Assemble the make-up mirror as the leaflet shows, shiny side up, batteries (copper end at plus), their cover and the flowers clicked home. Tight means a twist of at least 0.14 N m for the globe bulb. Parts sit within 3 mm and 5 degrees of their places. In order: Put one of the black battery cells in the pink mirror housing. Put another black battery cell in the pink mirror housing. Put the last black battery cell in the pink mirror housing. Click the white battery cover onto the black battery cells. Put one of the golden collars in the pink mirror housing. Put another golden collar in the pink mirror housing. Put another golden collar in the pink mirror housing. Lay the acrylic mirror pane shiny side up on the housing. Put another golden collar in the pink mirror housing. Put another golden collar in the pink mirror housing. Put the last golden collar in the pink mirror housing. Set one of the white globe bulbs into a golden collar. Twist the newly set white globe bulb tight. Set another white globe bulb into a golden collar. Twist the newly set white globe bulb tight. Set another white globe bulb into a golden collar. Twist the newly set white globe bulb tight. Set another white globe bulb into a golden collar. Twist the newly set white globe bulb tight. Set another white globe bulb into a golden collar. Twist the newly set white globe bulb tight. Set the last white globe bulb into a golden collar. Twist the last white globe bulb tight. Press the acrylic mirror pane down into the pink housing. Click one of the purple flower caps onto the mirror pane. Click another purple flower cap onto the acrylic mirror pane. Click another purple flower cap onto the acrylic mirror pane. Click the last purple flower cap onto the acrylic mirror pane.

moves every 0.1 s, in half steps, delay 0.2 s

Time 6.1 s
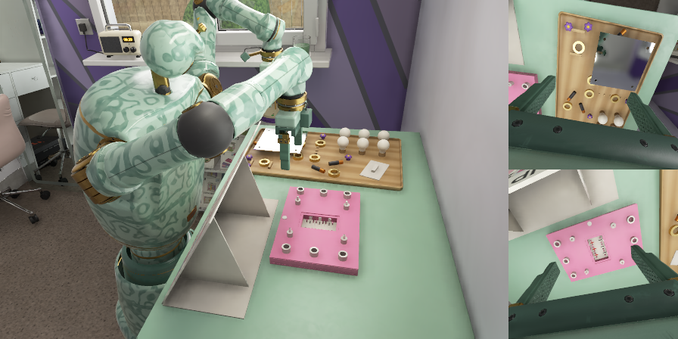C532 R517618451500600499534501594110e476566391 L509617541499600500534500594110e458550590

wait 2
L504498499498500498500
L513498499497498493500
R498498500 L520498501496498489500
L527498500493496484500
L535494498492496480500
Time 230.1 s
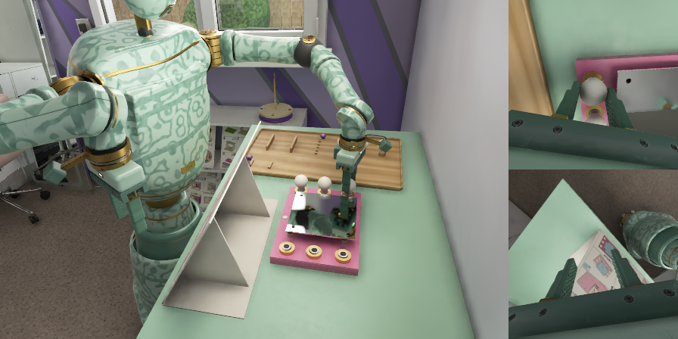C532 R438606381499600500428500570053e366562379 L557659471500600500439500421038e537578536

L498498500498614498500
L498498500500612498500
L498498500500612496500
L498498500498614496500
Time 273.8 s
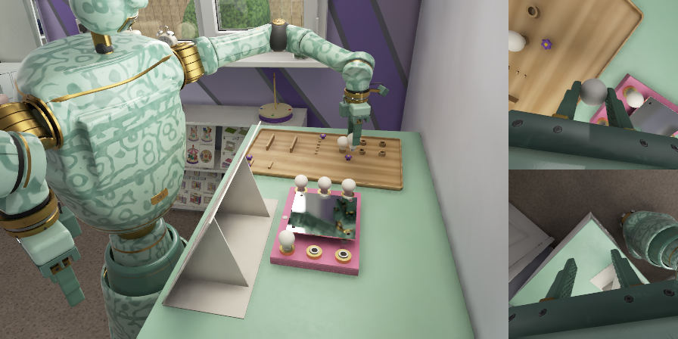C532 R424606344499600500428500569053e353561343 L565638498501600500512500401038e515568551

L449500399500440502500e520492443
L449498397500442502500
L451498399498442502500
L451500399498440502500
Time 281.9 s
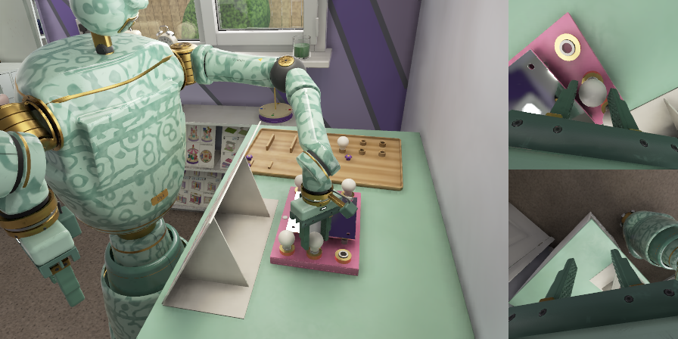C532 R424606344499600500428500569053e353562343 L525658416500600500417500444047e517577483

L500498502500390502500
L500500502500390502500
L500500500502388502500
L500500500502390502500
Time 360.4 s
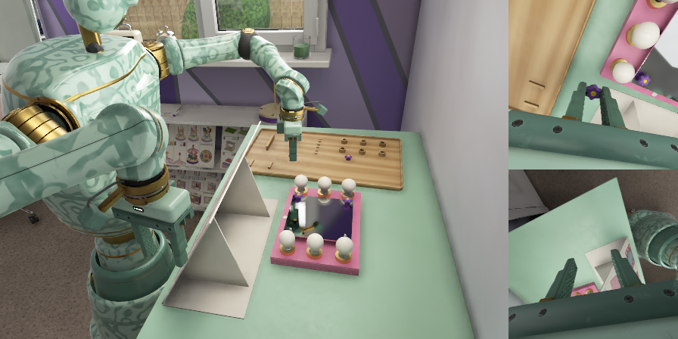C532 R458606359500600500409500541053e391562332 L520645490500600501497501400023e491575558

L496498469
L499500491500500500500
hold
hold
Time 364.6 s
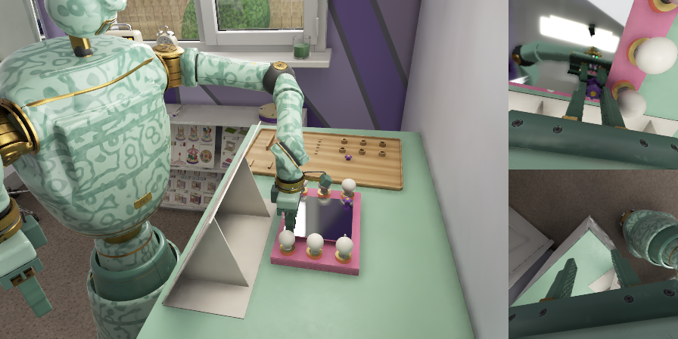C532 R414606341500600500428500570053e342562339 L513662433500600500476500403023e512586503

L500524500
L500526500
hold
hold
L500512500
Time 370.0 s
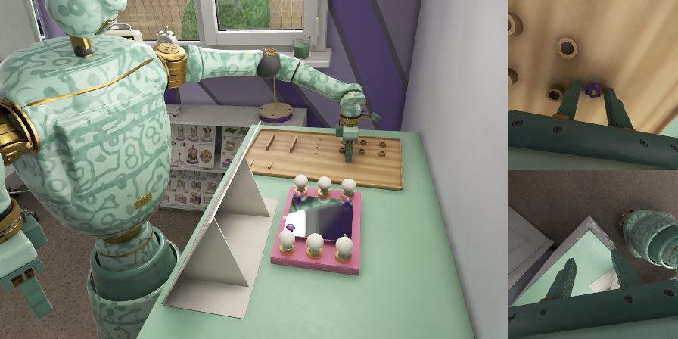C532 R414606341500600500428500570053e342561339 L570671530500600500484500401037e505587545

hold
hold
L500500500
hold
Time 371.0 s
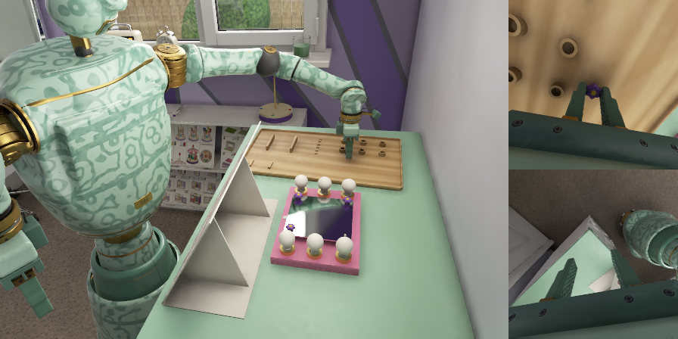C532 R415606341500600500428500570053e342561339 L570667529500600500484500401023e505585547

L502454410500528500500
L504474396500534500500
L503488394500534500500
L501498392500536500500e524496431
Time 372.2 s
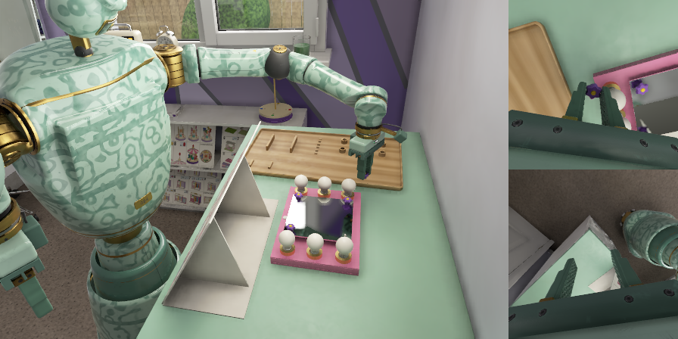C532 R414606341500600500428500570053e342561339 L568653472500600500427500432023e513579516

L454498403500536498500
L448498403500534500500
L448500405500532500500
L448500405498526500500
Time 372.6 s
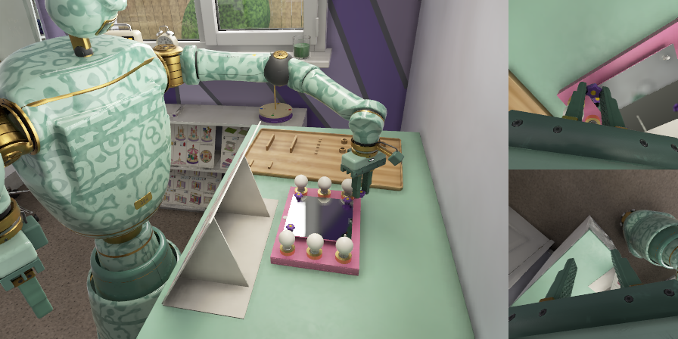C532 R414606341500600500428500570053e342561339 L560653450501600500411501454023e513579504

L450502411498518500500
L460504431
L473506455500502500500
L485504476
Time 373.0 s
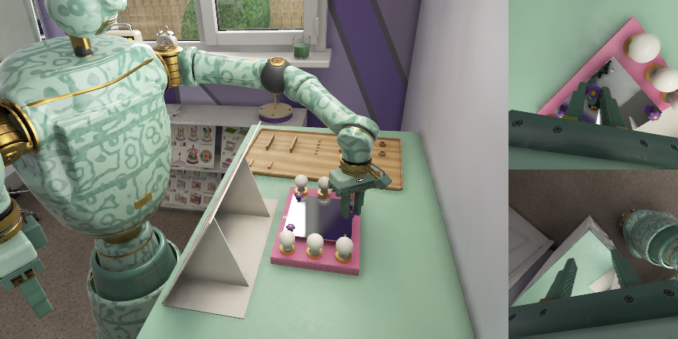C532 R414606341500600500428500570053e342561339 L549653431500600500404500471023e510580490

hold
hold
L500498502
hold
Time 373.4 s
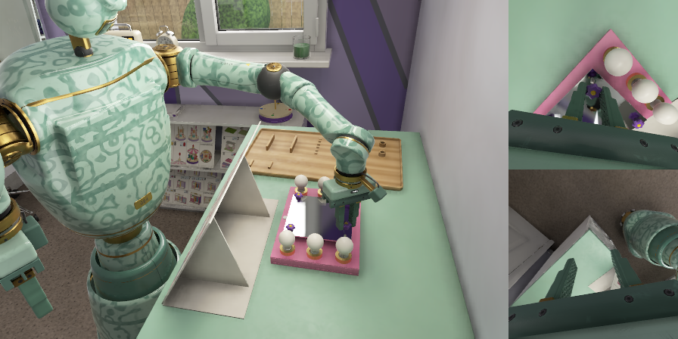C532 R414606341500600500428500570053e342561339 L545654424500600500404500472023e509581485

hold
L500514502500504500500
L500528504500506500500
L500534504
L500530502500502500500
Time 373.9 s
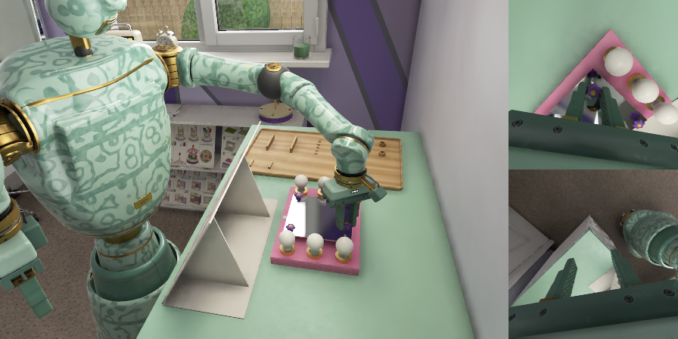C532 R414606341500600500428500570053e342561339 L545655424500600500404500473023e508581485

L500524500
L500520500
hold
L500510502
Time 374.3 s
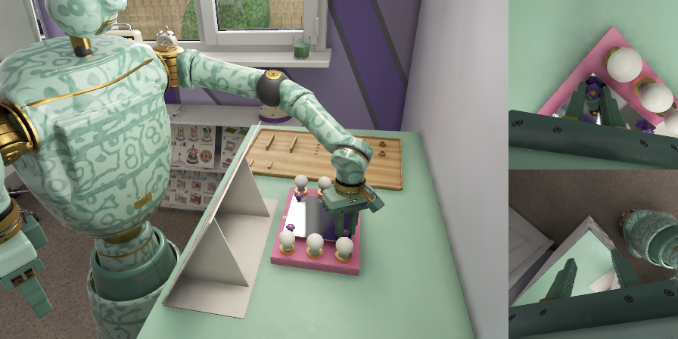C532 R414606341500600500428500570053e342561339 L545661425500600500403500476023e507586483

hold
hold
L500520502
L500526502
L500528502
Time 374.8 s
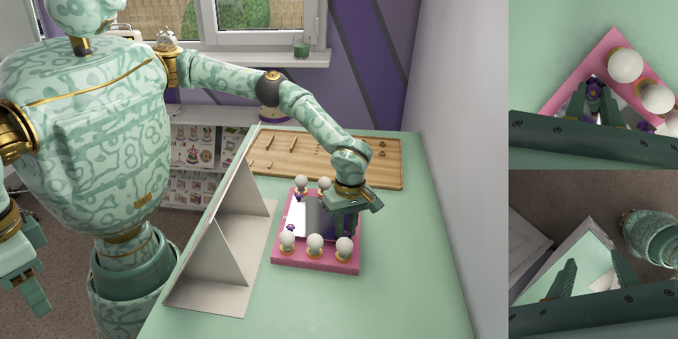C532 R414606341500600500428500570053e342561339 L545661425500600500403500475023e507586483

hold
hold
L500514502
L500502502
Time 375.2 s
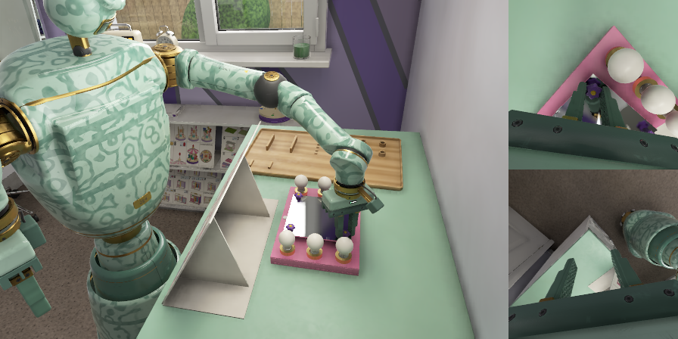C532 R414606341500600500428500570053e342561339 L545662425500600499403500475023e507586483

L500500500
L500498500500500500510
L500498500500500500508
L500496500
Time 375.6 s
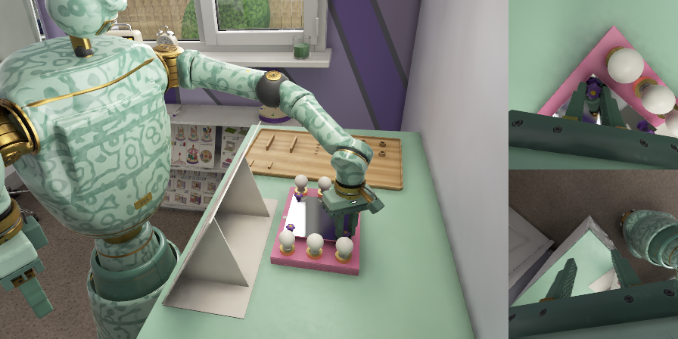C532 R414606341500600500428500570053e342562339 L545662425500600500403500475025e507586483

L498478502
L498454502
L498426502
L496408502
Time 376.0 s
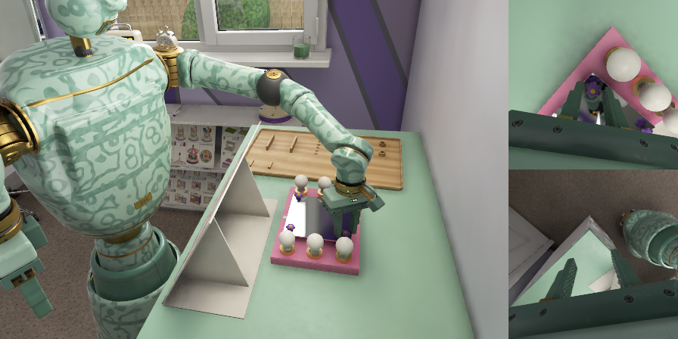C532 R414606340500600500428500570053e342561339 L545660425499600500403500475031e508585483

L490398506
L482398510500500500540
L474402519500500500540
L467410523500500500540
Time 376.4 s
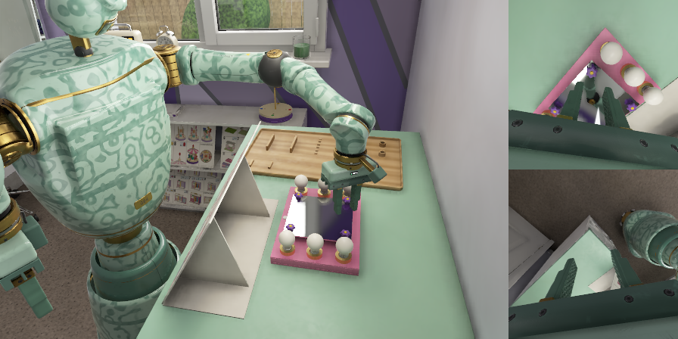C532 R414606340500600500428500570053e342561339 L544640425500600500403500475033e510574488

L468432521500500502540
L474456515
L486478508
hold
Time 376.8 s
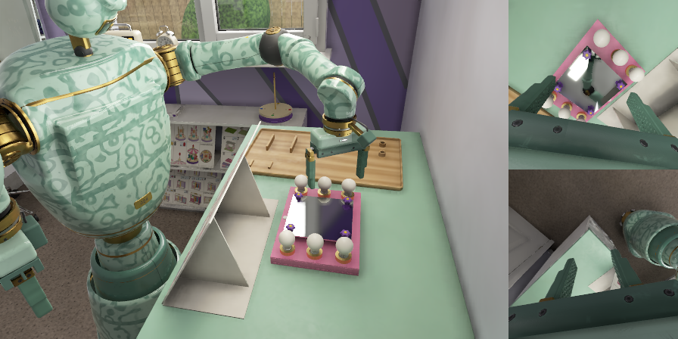C532 R414606341500600500428500570053e342561339 L538623430500600500403500475110e511562497

hold
hold
hold
hold
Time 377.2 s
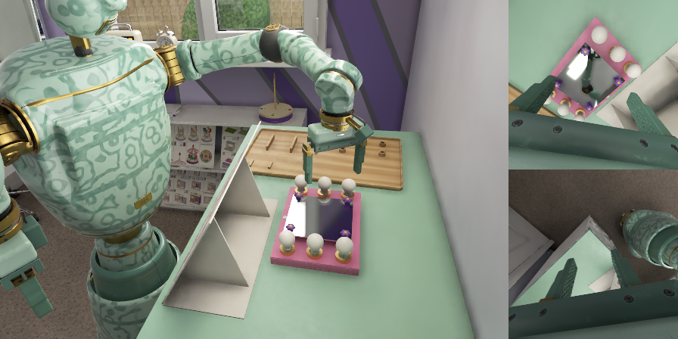C532 R414606341500600500428500570053e342561339 L537622430500600500403500475110e511561498

hold
hold
hold
hold
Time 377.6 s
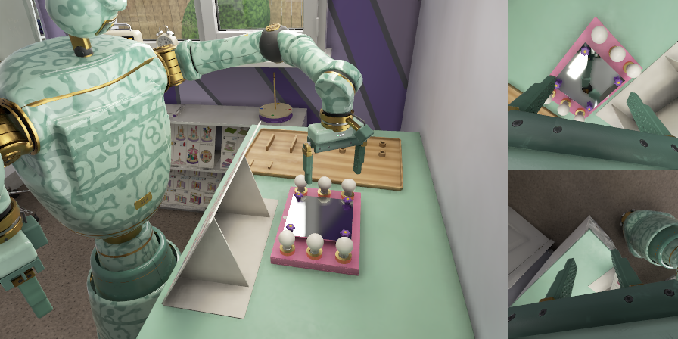C532 R414606341500600500428500570053e342561339 L537622430500600500403500475110e511561498

hold
hold
hold
hold
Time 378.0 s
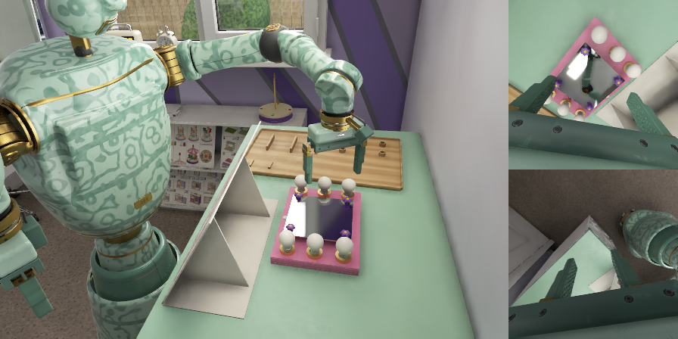C532 R414606341500600500428500570053e342561339 L537622430500600500403500475110e511561498

done
